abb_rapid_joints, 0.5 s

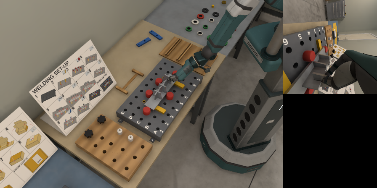R joints -93 49 111 -38 -53, 49 618 963, 46 51 -73, -67 74 9, 0, tips 15 37 124, 16 53 126, 6 45 63. Torso joints 759. Base. Camera -796 998 2050, 58 -15 -80, -25 -97 0
MoveAbsJ [-92.7,49.0,111.1,-38.0,-52.7], vmax, fine, tool0;
g_MoveTo 0.0;
Set_thumb [15.3,37.5,124.1];
Set_index [16.3,53.1,125.9];
Set_middle [6.4,45.0,63.0];
Set_torso [758.7];
Set_base [0.0,0.0,0.0];

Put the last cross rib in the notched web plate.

MoveAbsJ [-92.6,51.0,110.6,-40.0,-53.6], vmax, fine, tool0;
Set_thumb [17.1,49.3,120.4];
Set_index [18.2,39.8,120.9];
Set_middle [6.4,45.1,63.0];
